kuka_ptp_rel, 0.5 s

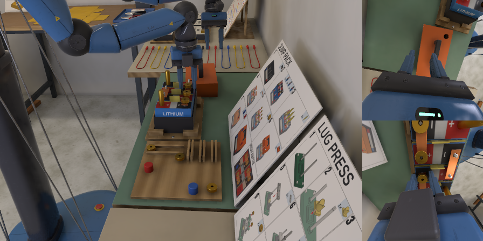R joints -23 21 79 0 -100 110, 526 -30 117, 0 0 -100, -100 -5 0, 33. L joints 9 37 57 24 -98 81, 636 218 160, -2 -41 -91, -100 4 0, 40. Torso joints 843. Base. Camera 513 -1028 570, -1 86 -51, 100 -1 -4

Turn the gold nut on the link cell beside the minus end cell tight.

R: PTP_REL {A1 -0.01, A2 0.03, A3 -0.01, A4 -0.06, A5 0.11, A6 -58.25}
